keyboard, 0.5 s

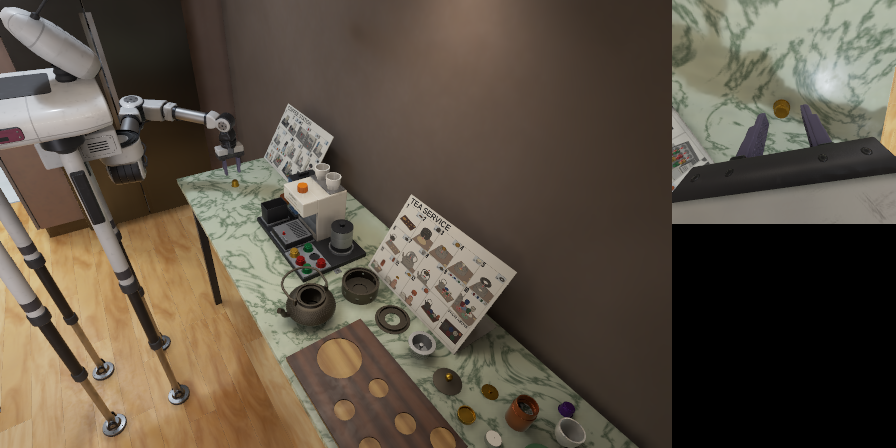R -421 871 1455, 1 100 -1, -84 0 -54, 46. Base. Camera 964, 3 62 78, 100 -4 0

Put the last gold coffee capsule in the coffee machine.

> a4 f21 w16
